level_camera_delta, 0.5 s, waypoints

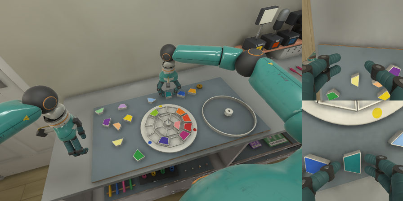R 43 551 558, 0 100 0, -100 0 5, 42, tips 0 -30 145, 12 29 147, -12 29 147. L -298 473 245, 0 100 0, -26 0 97, 42, tips 0 30 146, 12 -29 147, -12 -28 146. Base. Camera 591, -7 73 68, 100 9 0

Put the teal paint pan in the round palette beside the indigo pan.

R501507501500500500486t500507500i500493500m500493500 L500500500500500500501t500500500i500500500m500500500 B500500500
